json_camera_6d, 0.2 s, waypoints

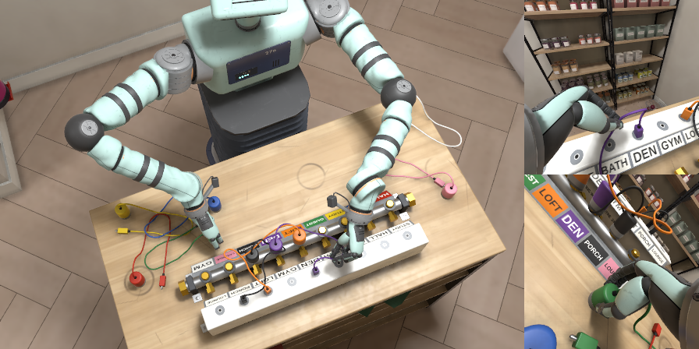R -135 174 1606, 5 39 92, 44 82 -37, 29, tips 13 16 104, 20 56 105, 5 58 105. L 181 207 1414, -55 56 62, -42 -83 37, 0, tips 13 -32 105, 14 -44 106, 6 -38 52. Base. Camera 1572, -4 -39 -92
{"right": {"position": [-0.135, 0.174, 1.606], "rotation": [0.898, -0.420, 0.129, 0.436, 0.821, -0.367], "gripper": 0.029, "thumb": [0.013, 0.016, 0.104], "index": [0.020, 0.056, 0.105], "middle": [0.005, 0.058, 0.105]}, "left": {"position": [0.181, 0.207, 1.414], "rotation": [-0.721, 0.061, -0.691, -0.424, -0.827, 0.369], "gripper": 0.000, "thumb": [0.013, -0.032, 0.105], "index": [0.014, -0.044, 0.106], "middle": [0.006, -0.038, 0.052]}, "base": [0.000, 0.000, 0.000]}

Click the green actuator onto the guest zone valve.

{"right": {"position": [-0.135, 0.174, 1.606], "rotation": [0.898, -0.420, 0.129, 0.436, 0.821, -0.367], "gripper": 0.014, "thumb": [0.015, 0.038, 0.099], "index": [0.019, 0.048, 0.103], "middle": [0.005, 0.048, 0.101]}, "left": {"position": [0.181, 0.207, 1.414], "rotation": [-0.721, 0.061, -0.691, -0.424, -0.827, 0.369], "gripper": 0.000, "thumb": [0.014, -0.052, 0.097], "index": [0.018, -0.024, 0.096], "middle": [0.006, -0.038, 0.052]}, "base": [0.000, 0.000, 0.000]}
